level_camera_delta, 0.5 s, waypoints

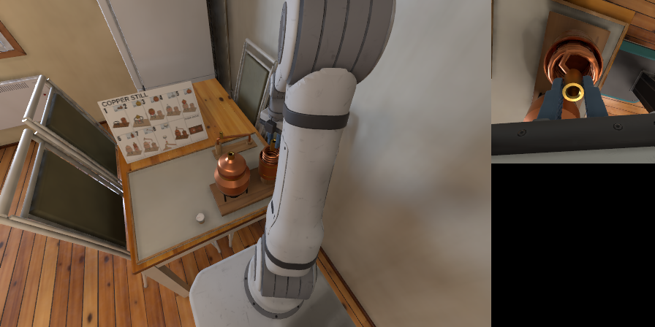R 104 523 541, 0 100 0, 73 0 -68, 23. Camera 772, 0 77 64, 100 0 0

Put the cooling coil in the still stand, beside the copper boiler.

R500539500500500500477
